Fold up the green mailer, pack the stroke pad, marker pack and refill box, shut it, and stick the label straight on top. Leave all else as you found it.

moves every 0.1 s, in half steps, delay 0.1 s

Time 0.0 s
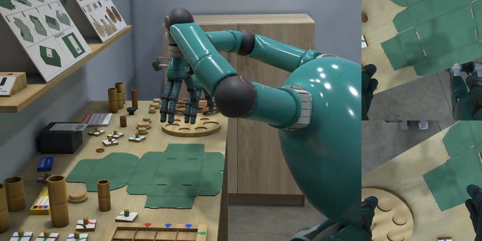C517 R509633702500600499450499413126t500425646i512574647m488574647e551585764 L495605612500600500550500587126t500575645i512426647m488426647e525581554

hold
B500502504
B498507515
B497515529
B495522542
B493527553
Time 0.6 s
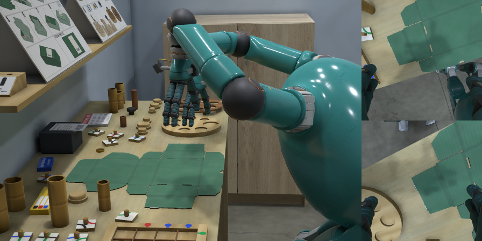C517 R505633688500600499457499410126t500425646i512574647m488574647e542585753 L497605598500600500543500590126t500575645i512426647m488426647e532581541

B492530560
B492532565
B492532565
B492530561
B493528556
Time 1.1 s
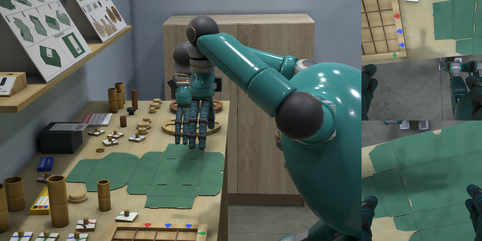C517 R498633649500600499477499403126t500425646i512574647m488574647e522585724 L510605559500600500522500597126t500575645i512426647m488426647e553581515

B494523546
B496517534
B498510521
hold
hold
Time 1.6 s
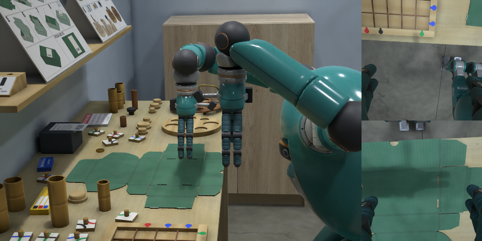C517 R498633624500600500491500400126t500425646i512574647m488574647e510585698 L522605536500600501509499600126t500575645i512426647m488426647e574581496

B500500500
hold
hold
L501502498
L498502499502498501500
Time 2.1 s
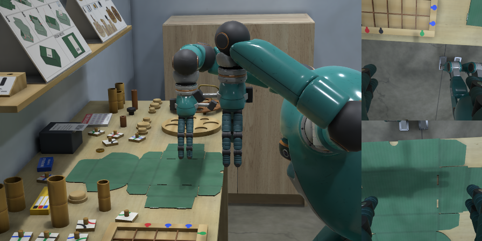C517 R498633624500600499491499400126t500425646i512574647m488574647e510585698 L522605536500600500509500600126t500575645i512426647m488426647e575581496

L498504499
L499504497502496501500e499508497
L499506497502496501500e497512497
L497506497503496499500e500512496
L497508497504496500500e501508498
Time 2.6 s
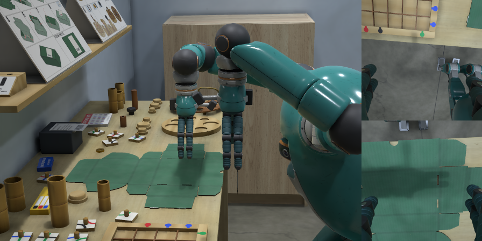C517 R498633624500600499491499400126t500425646i512574647m488574647e510585698 L522606536500600502506498600126t500575645i512426647m488426647e575583496

L497508497504496501500e503510497
L495510496504494501500e501512496
L495512496504494500500e500514496
L495512496504494500500e500516496
L493514495504494500500e500516496
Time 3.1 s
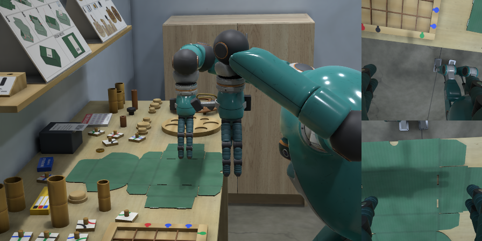C517 R498633624500600499491499400126t500425646i512574647m488574647e510585698 L521609535499600507500493600126t500575645i512426647m488426647e575587494

L493514495506492500500e500518496
L493516497506492500500e502520494
L490518498506494500500e497518497
L490518498507494498500e495520496
L489520500507492498500e493524495
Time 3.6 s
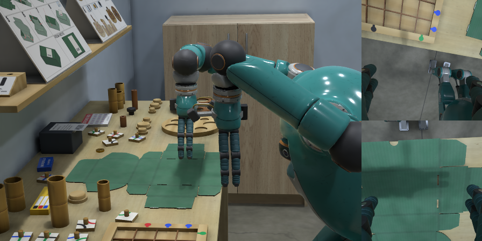C517 R498633624500600499491499400126t500425646i512574647m488574647e510585698 L518614534499599513494487599126t500575645i512426647m488426647e575592493

L487522501509492499500e491526497
L486522503509494499500e491526497
L486522503507494498500e491526497
L485522507507494498500e484528498
L482524508510494497500e485524499
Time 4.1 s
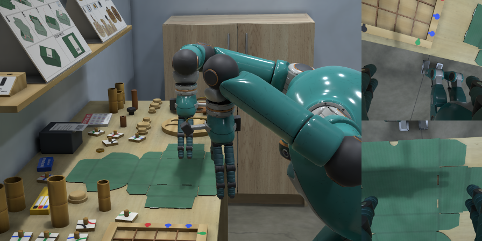C517 R498633624500600499491499400126t500425646i512574647m488574647e510585698 L514620536500598520487480597126t500575645i512426647m488426647e572599492

L479524511510494497500e483522500
L480524514507496498500e476526502
L479524516507496498500e476528502
L479522518508496496500e476528502
L477522521508498496500e473520505
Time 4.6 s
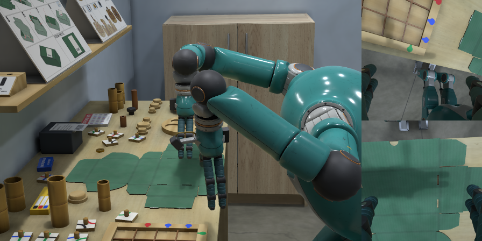C517 R498633624500600499491499400126t500425646i512574647m488574647e510585698 L509627540502596528482473595126t500575645i512426647m488426647e566606493

L474522524508498496500e468522505
L475520527506498496500e466522506
L474520529505500498500e466516506
Re500502500 L474520529503500497500e467516509
Re502494501 L474514531503500497500e464514512
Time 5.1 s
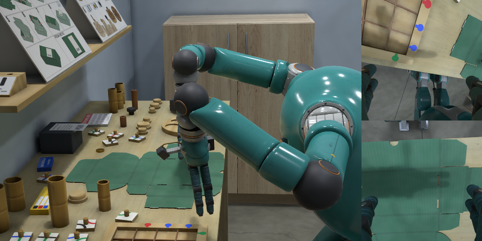C517 R498633624500600499491499400126t500425646i512574647m488574647e510585698 L503632547505594533481469593126t500575645i512426647m488426647e559610494

L474514535503500497500e461514513
L476514536503500497500e463508514
L476512536501500496500e460504517
Re498504499 L476510536499502497500e463500514
L477508538499502497500
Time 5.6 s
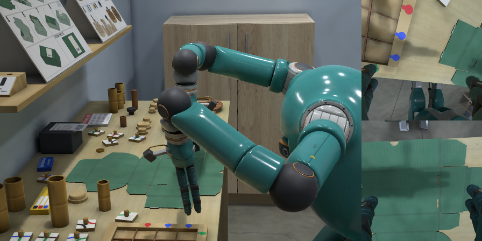C517 R498633624500600499491499400126t500425646i512574647m488574647e510584698 L496635556509594534480468593126t500575645i512426647m488426647e548612498

L478506537499502497500
L479502535496502499500e463492518
L480504535e468482518
L481502534496500500500e473480516
L482500532494500500500e470480519
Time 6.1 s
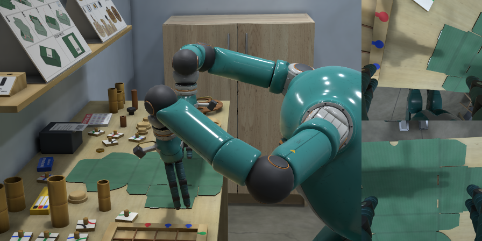C517 R498633624500600499491499400126t500425646i512574647m488574647e510585698 L490637566511594531481471594126t500575645i512426647m488426647e538610503

L485498529494502500500e469478520
L486496527493502502500e474476518
L487496525493500502500e477474517
L485496522491498501500e477474517
Re500500500 L486496520491498501500e480472518
